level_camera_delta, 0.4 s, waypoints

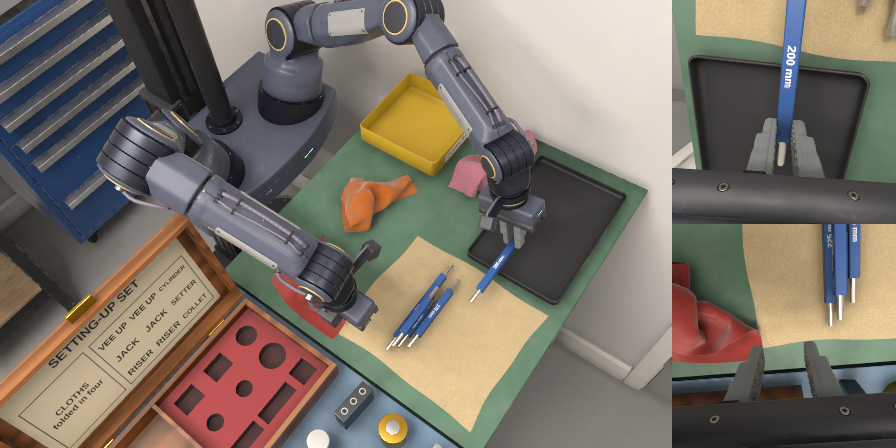R -73 993 462, 11 98 14, 78 0 -62, 36. L 240 1025 624, 16 98 -13, -76 21 62, 13. Camera 1091, -9 83 55, 99 10 0

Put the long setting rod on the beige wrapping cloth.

R500500500 L398492444512499516487
